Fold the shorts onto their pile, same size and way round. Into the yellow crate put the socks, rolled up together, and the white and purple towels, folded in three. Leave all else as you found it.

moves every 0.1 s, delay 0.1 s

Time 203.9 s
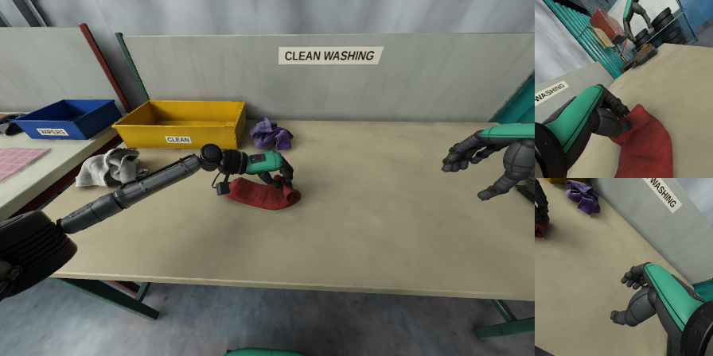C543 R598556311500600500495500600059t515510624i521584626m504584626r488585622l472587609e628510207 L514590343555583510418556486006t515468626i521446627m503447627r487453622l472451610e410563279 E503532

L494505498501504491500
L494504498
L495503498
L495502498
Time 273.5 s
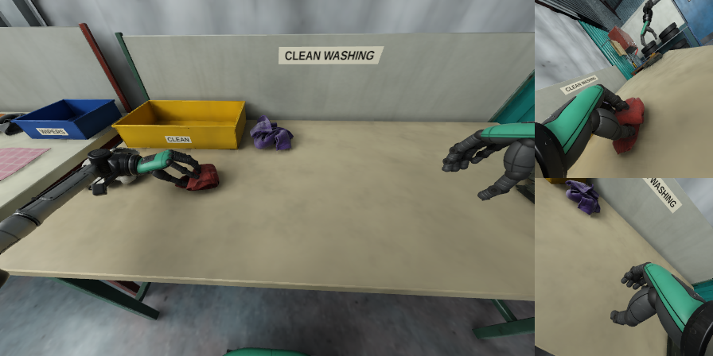C543 R598556311500600500495500600059t515510624i521584626m504584626r488585622l472587609e628510207 L440593351563576512425565486059t514485627i522414629m503407627r484406624l464411609e395563264 E503532

L497504498498500507500t498548480i499478488m501485493r503484492l504486491
L497508499497500507500t503543477m500492496r503494496l502492493
L496510500497499507500t506536475l502494495
L497510500498500506500t506524479
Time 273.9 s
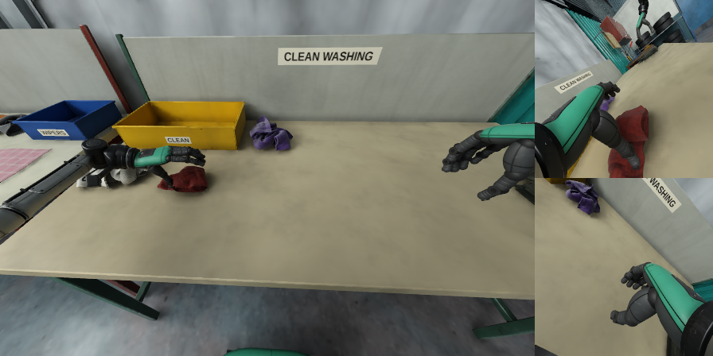C543 R598556311500600500495500600059t515510624i521584626m504584626r488585622l472587609e627510207 L438591351554583511418555485096t509530612i521380615m504380617r487379612l470384594e392559264 E503531

L498508499498500504500t508512488
L499504499498500504500t502508492
L498503499499500504500t500507492
L499501500499500504500t495506492
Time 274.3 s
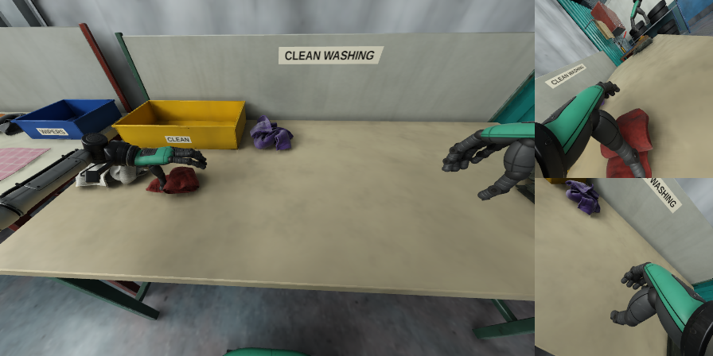C543 R598556311500600500495500600059t515510624i521584626m504584626r488585622l472587609e628510207 L438592350546588509413547484096t516538605i521379614m504378616r488378611l472382592e392557263 E503532

L499499500499500505500
L500498499499500505500
L500499499499500506500t501497504
L500498500499499506500t503493508
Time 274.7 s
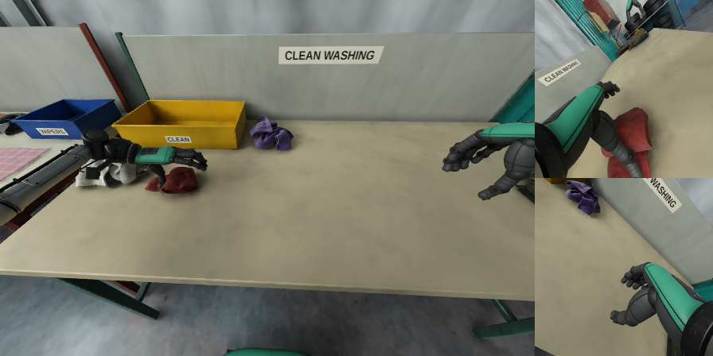C543 R598555311500600500495500600059t515510624i521584626m504584626r488585622l472587609e628510207 L437592350540592508410540483096t511537605i521379614m504378616r488378611l472382592e391556263 E503532

L500498500499500506500t503492508
L500498500499500506500t502494505
L500498500499500506500
L499496500499500507500t501498501
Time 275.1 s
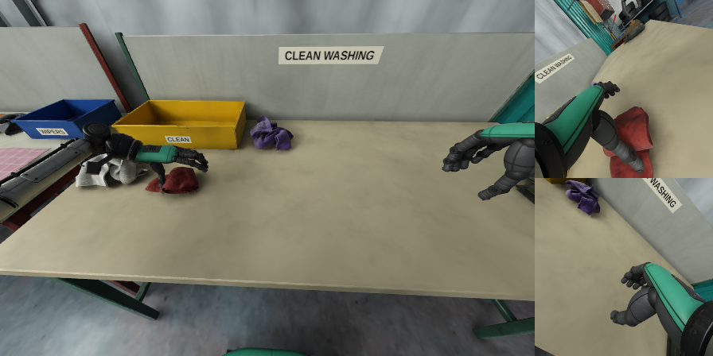C543 R598556311500600500495500600059t515510624i521584626m504584626r488585622l472587609e628510207 L437592350531595506407532482096t514529613i521379614m504378616r488378611l472382592e391554264 E503532

L499495499499500507500
L499493500499500506500
L500492500499500506500
L501491500499501506500
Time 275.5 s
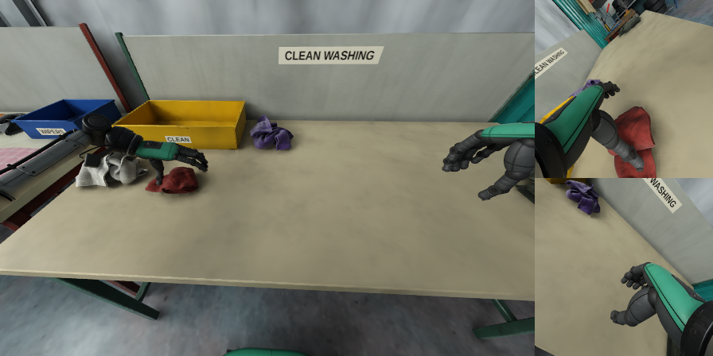C543 R598556311500600500495500600059t515510624i521584626m504584626r488585622l472587609e628510207 L436590350523597504404523482096t515528613i521379614m504378616r488378611l472382592e391552265 E503532

L502490500499502507500
L503490501499502506500
L504490502499502506500
L504492502499502506500
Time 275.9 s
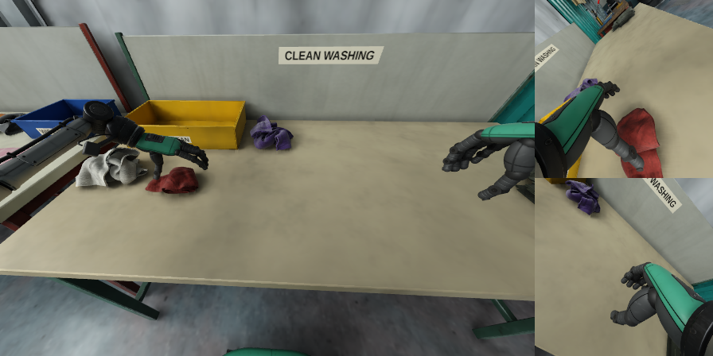C543 R598556311500600500495500600059t515510624i521584626m504584626r488585622l472587609e628510207 L437586350514599503402514484096t515528614i521379614m504378616r488378611l472382592e392550267 E503532

L505492502499503506500
L505494502499503506500
L506494503500504506500
L506495503500503505500
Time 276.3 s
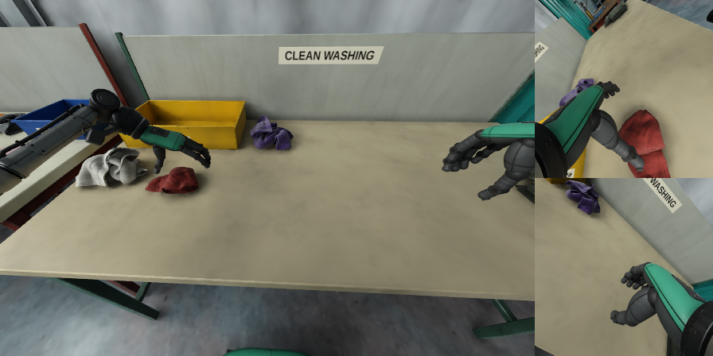C543 R598556311500600500495500600059t515510624i521584626m504584626r488585622l472587609e628510207 L438583351506600501401506487096t515528614i521379614m504378616r488378611l472382592e394548271 E503532

L506495503500503505500
hold
hold
hold
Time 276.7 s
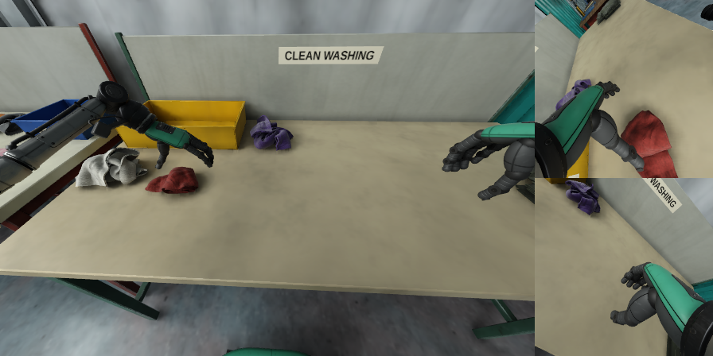C543 R598556311500600500495500600059t515510624i521584626m504584626r488585622l472587609e628510207 L440582352500600501400500491096t515528614i521379614m504378616r488378611l472382592e397547274 E503532

L500500500
Lt500501500i500503502m500503502r500502502l500503503
L501500500499500502500t500496503i500508506m500509506r500508506l500508507
L501500499499499503500t500491506i500512508m500512508r500511508l500512509
L501500499500498504500t500490506i500512508m500512508r500512508l500511508e498495499
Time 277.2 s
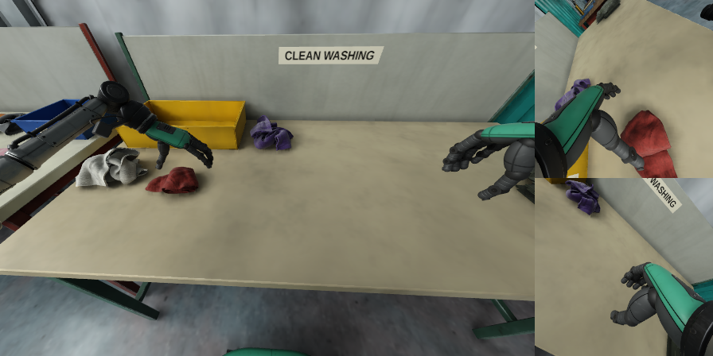C543 R598556311500600500495500600059t515510624i521584626m504584626r488585622l472587609e628510207 L440582352499600500400499491096t515526615i521384618m504384619r488382615l472387596e397547274 E503532

L500500499500498506500t500492504i500514505m500512504r500513505l501509506
L500501499499497507500t500494503i500514503m500513501r500514502l501508505
L501502498499497508500t500494503i500512501m500512500r500512500l501507504
L501502499499497508500t500493503i500508499m500513500r500512500l500508504
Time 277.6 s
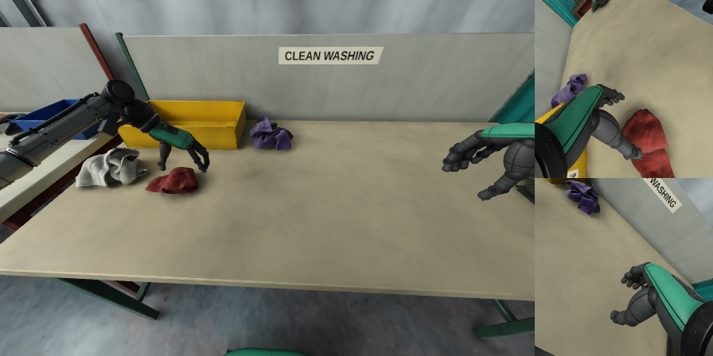C543 R598556311500600500495500600059t515510624i521584626m504584626r488585622l472587609e628510207 L440583352490600498401490487096t515515621i521402626m504400625r488400622l472400604e397545275 E503532

L501502499499497509500t500490503i500509500m500513501r500513500l500510504
L502504500499496509500t500490502i500505500m500505500r500506500l500509503
L502504500499497508500t500491501i500505500m500505500r500505500l500504501
L502504500499498508500t500489500i500503500l500502500
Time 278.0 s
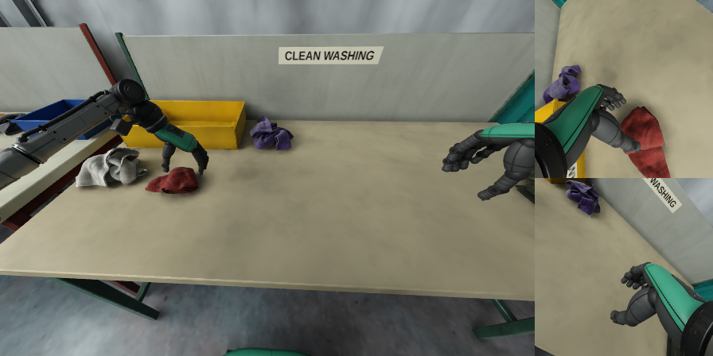C543 R598556311500600500495500600059t515510624i521584626m504584626r488585622l472587609e628510207 L440584351478598496404478482078t515504625i521412626m504412625r488412621l472411609e398544276 E503532

L503505500499499509500t500489500
L504506500499500509500t500499500i500502500
L504507501498500509500t500496500i500505500m500502500
L504509501498500509500i500501500m500501500
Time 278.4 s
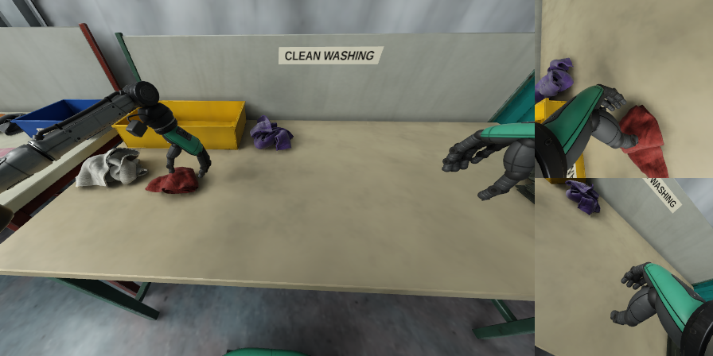C543 R598556311500600500495500600059t515510624i521584626m504584626r488585622l472587609e628510207 L441586351467594494408466482066t515496625i521415626m504415625r488414621l472412609e400544278 E503532

L504510500499500509500t500497500
L502511500499500507500t500500499i500498500m500499500
L501511500499500506500t500499500
L500511500499500504500
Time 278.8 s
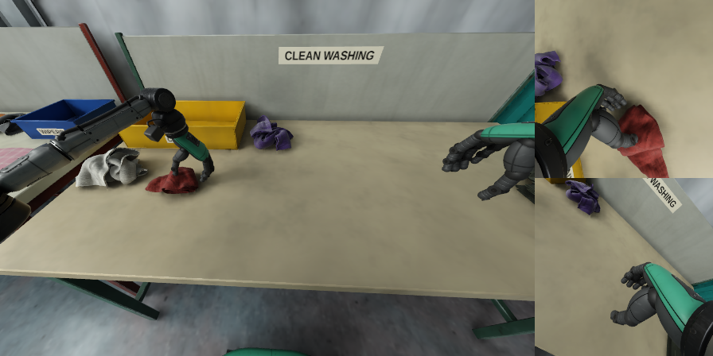C543 R598556311500600500495500600059t515510624i521584626m504584626r488585622l472587609e628510207 L441590352456590492412456483063t515493624i521415626m504415625r488414621l472412609e404544281 E503532

L500510500500500503500
hold
L500502499
hold
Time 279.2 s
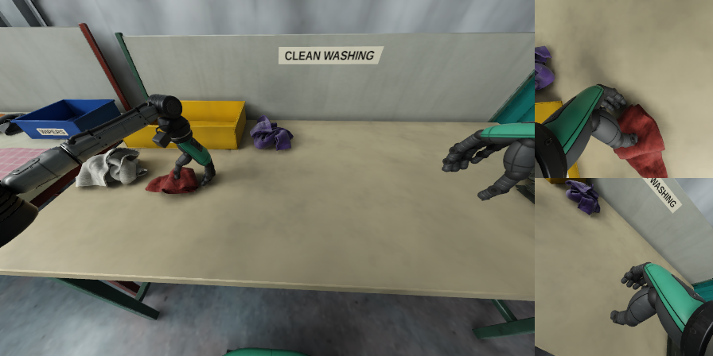C543 R598556311500600500495500600059t515510624i521584626m504584626r488585622l472587609e628510207 L441593352453588491414452483062t515492625i521415626m504415625r488414621l472412609e405545282 E503532

hold
hold
L499500500499500501500t500496500i500505500m500505500r500505500l500506500
L498500500499500503500
L498500500499500504500t500496500m500505500r500505500l500506500
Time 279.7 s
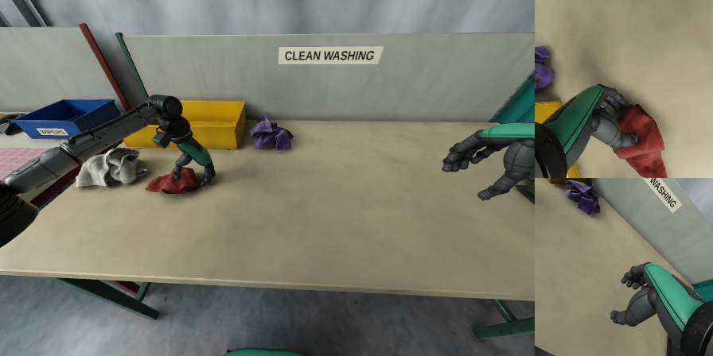C543 R598556311500600500495500600059t515510624i521584626m504584626r488585622l472587609e628510207 L441594351452587491414451483058t515490625i521418626m504417625r488416621l473416609e405545282 E503532

L498500499500500503500t500496500i500505500m500505500r500505500l500506500
L498500499500500503500t500496500i500505500m500505500r500505500l500506500
L497500499500500503500i500505500m500505500r500505500l500506500
L498500499499501504500t500496500i500505500m500505500r500505500l500506500
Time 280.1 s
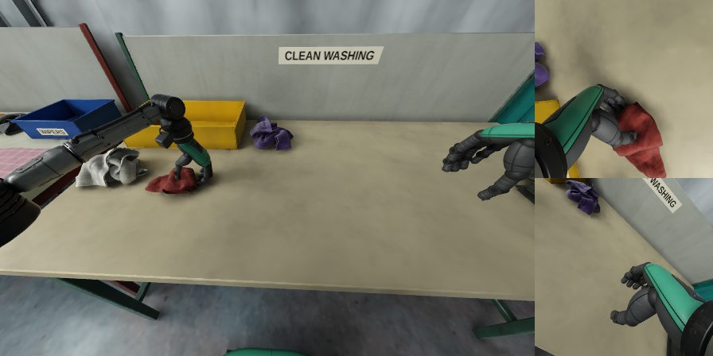C543 R598556311500600500495500600059t515510624i521584626m504584626r488585622l472587609e628510207 L440594351448585490417447484047t515486625i521424626m504423625r488422622l472423609e406545282 E503532

L498500499499501504500t500496500i500506500m500505500r500505500l500506500
L498500499499500503500t500495500i500506500m500505500r500505500l500505500
L497500499500499503500t500495500i500506500m500505500r500505500l500505500
L497500499500500503500t500495500i500506500m500505500r500505500l500505500
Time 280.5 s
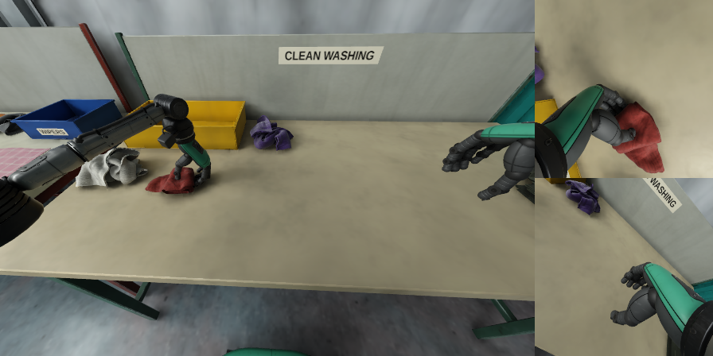C543 R598556311500600500495500600059t515510624i521584626m504584626r488585622l472587609e628510207 L439594351444582489419443485036t515481625i521430626m504429625r488428622l472430609e406544283 E503532

L498500499499500504500t500494500i500506500m500505500r500505500l500505500
L498500500499500504500t500494500i500506500m500505500r500505500l500505500
L498500500499500504500t500494500i500506500m500505500r500505500l500505500
L497500499500500503500t500494500i500506500m500505500r500505500l500505500
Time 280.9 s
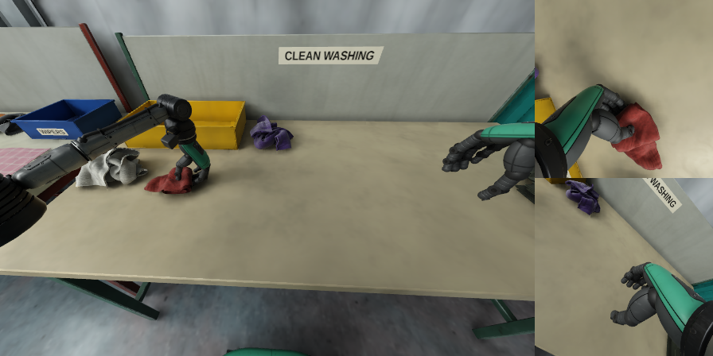C543 R598556311500600500495500600059t515510624i521584626m504584626r488585622l472587609e628510207 L438594351440579489422439485024t515475625i521437626m504436625r488435622l472436609e407544284 E503532

L498501499500500503500t500493500i500507500m500505500r500505500l500505500
L497501499499500503500t500493500i500507500m500505500r500505500l501505500
L498500499499500503500t500493499i500507499m500505500r500505500l501505500
Lt500492499i500508499m500505500r500505500l500505500
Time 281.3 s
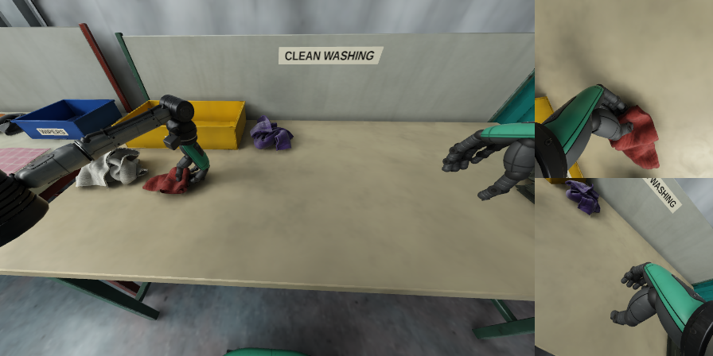C543 R598556311500600500495500600059t515510624i521584626m504584626r488585622l472587609e628510207 L437594350436576488425435486012t515469625i521444626m504441626r488441622l472443609e408544284 E503532

L500500500500500501500t500492499i500508498m500506500r500505500l500505500
Lt500497499i500508498m500506499r500505500l500505500
Lt500497499i499505498m500507499r500505500l500505500
Lm500507499r500505500
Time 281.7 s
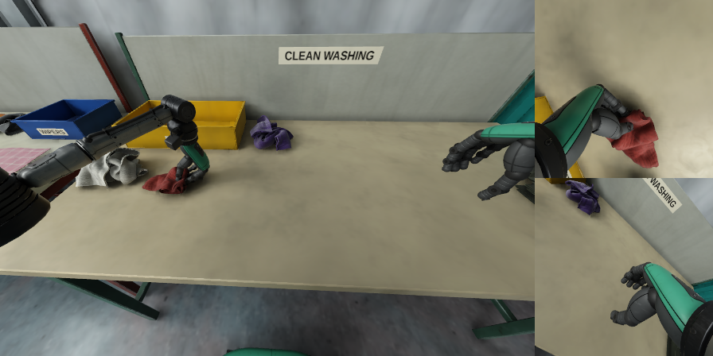C543 R598556311500600500495500600059t515510624i521584626m504584626r488585622l472587609e628510207 L436594350435575488426434486008t515471626i522450626m504447626r488447622l472449609e408544284 E503532

L501499499m500506499r500506500
L504499499500500499500t501488497i500504498m500502498
L508498499500501498500t501483496i500506498m500502498e501497501
L512498500501501498500t502479495i499508497m500503498e502497502
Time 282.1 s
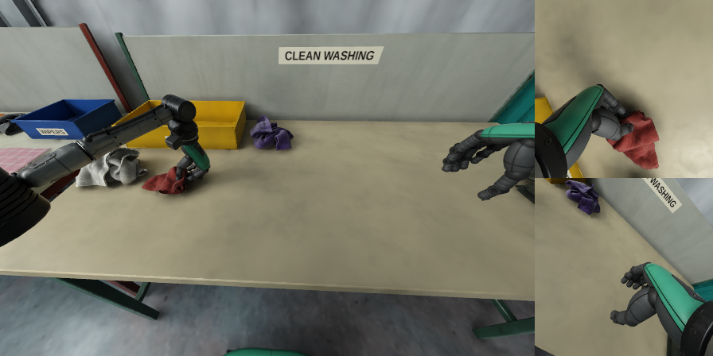C543 R598556311500600500495500600059t515510624i521584626m504584626r488585622l472587609e628510207 L437594350436576488426435486006t514472626i521452625m504449626r488452622l472452609e408544284 E503532

L514497500501501498500
L517497499500501497500m501504498
L519496499500502496500
L519497499501502496500
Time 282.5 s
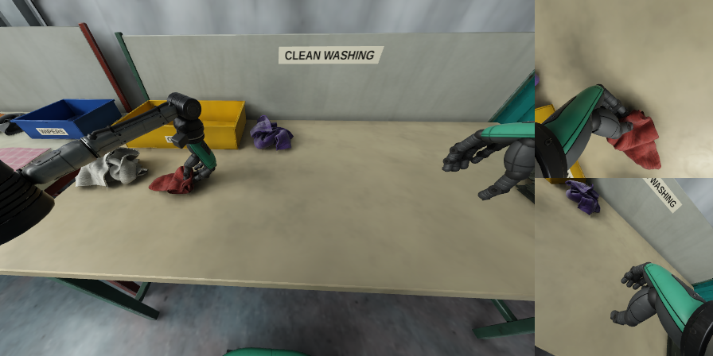C543 R598556311500600500495500600059t515510624i521584626m504584626r488585622l472587609e628510207 L444593350438578489423437487005t515469626i521450625m504448626r488452622l472452609e410543285 E503532

L519497499501501497500
L519497499501501497500
L520497499500501496500
L521497499500501496500
